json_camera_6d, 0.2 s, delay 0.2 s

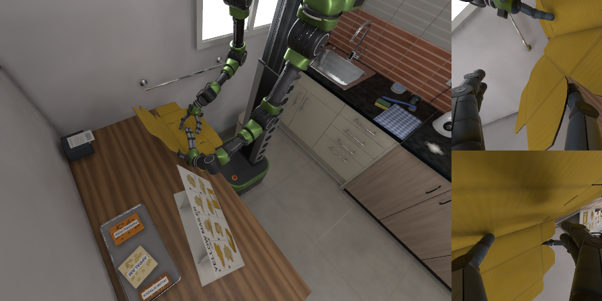R -220 -128 1238, -27 96 -4, 87 23 -44, 109, tips 0 -63 146, 12 63 147, -12 63 147. L -230 -51 1068, -57 -73 37, -59 68 44, 126, tips 0 75 146, 12 -74 147, -12 -74 147. Base. Camera 1834, 11 -57 -81
{"right": {"position": [-0.220, -0.128, 1.238], "rotation": [0.411, 0.148, 0.900, 0.871, 0.226, -0.435], "gripper": 0.109, "thumb": [0.000, -0.063, 0.146], "index": [0.012, 0.063, 0.147], "middle": [-0.012, 0.063, 0.147]}, "left": {"position": [-0.230, -0.051, 1.068], "rotation": [0.577, -0.031, 0.816, -0.586, 0.680, 0.441], "gripper": 0.126, "thumb": [0.000, 0.075, 0.146], "index": [0.012, -0.074, 0.147], "middle": [-0.012, -0.074, 0.147]}, "base": [0.000, 0.000, 0.000]}

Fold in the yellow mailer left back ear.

{"right": {"position": [-0.221, -0.123, 1.246], "rotation": [0.440, 0.139, 0.887, 0.864, 0.204, -0.461], "gripper": 0.123, "thumb": [0.000, -0.078, 0.142], "index": [0.012, 0.063, 0.147], "middle": [-0.012, 0.063, 0.147]}, "left": {"position": [-0.178, -0.022, 1.088], "rotation": [0.659, -0.026, 0.752, -0.462, 0.775, 0.432], "gripper": 0.126, "thumb": [0.000, 0.075, 0.146], "index": [0.012, -0.074, 0.147], "middle": [-0.012, -0.074, 0.147]}, "base": [0.000, 0.000, 0.000]}
